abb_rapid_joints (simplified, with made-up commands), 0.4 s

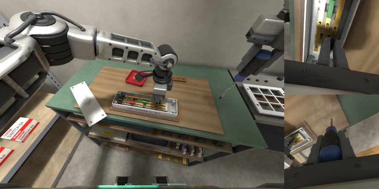R joints 113 70 -90 112 -74 107 -107, 370 -315 264, 0 0 -100, -47 -88 0, 29. L joints 95 -1 -107 82 -83 74 160, 409 -72 68, 0 0 -100, 98 -19 0, 8. Torso joints 461. Base. Head 0 50. Camera 117 0 449, 64 0 -77, 0 -100 0
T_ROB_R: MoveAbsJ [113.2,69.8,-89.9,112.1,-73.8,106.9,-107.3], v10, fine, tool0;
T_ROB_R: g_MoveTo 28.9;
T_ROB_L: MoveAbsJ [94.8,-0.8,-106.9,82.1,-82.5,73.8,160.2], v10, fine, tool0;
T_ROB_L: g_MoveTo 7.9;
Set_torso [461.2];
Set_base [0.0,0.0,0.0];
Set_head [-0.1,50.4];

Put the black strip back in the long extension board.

T_ROB_R: g_MoveTo 0.0;
T_ROB_L: MoveAbsJ [94.1,-1.0,-107.4,81.9,-83.0,73.3,160.4], v10, fine, tool0;
T_ROB_L: g_MoveTo 0.0;
Set_head [0.0,50.3];
